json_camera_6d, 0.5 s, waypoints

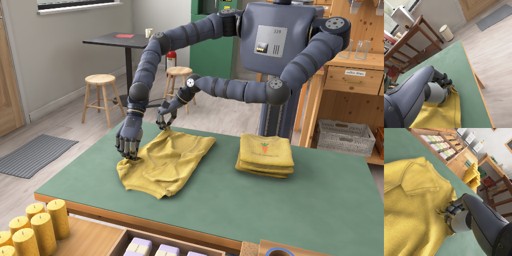R -200 96 1101, -4 90 42, -22 41 -89, 0, tips 16 49 119, 21 59 125, 4 56 124, -13 53 122, -28 55 109. L -102 -5 1305, -4 91 42, 100 4 0, 0, tips 13 -50 120, 25 -55 125, 3 -57 126, -11 -46 120, -27 -51 110. Base. Camera 583, 3 -90 -43
{"right": {"position": [-0.200, 0.096, 1.101], "rotation": [0.975, 0.126, -0.185, -0.221, 0.407, -0.886], "gripper": 0.000, "thumb": [0.016, 0.049, 0.119], "index": [0.021, 0.059, 0.125], "middle": [0.004, 0.056, 0.124], "ring": [-0.013, 0.053, 0.122], "little": [-0.028, 0.055, 0.109]}, "left": {"position": [-0.102, -0.005, 1.305], "rotation": [0.016, -0.423, 0.906, 0.999, 0.039, 0.001], "gripper": 0.000, "thumb": [0.013, -0.050, 0.120], "index": [0.025, -0.055, 0.125], "middle": [0.003, -0.057, 0.126], "ring": [-0.011, -0.046, 0.120], "little": [-0.027, -0.051, 0.110]}, "base": [0.000, 0.000, 0.000]}

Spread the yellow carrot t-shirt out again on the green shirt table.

{"right": {"position": [-0.201, 0.089, 1.093], "rotation": [0.975, 0.126, -0.185, -0.221, 0.407, -0.886], "gripper": 0.000, "thumb": [0.019, 0.070, 0.108], "index": [0.019, 0.038, 0.116], "middle": [0.005, 0.047, 0.120], "ring": [-0.013, 0.052, 0.122], "little": [-0.028, 0.054, 0.109]}, "left": {"position": [-0.102, -0.005, 1.305], "rotation": [0.015, -0.423, 0.906, 0.999, 0.039, 0.001], "gripper": 0.000, "thumb": [0.019, -0.071, 0.107], "index": [0.020, -0.037, 0.117], "middle": [0.004, -0.045, 0.121], "ring": [-0.012, -0.046, 0.120], "little": [-0.028, -0.051, 0.110]}, "base": [0.000, 0.000, 0.000]}
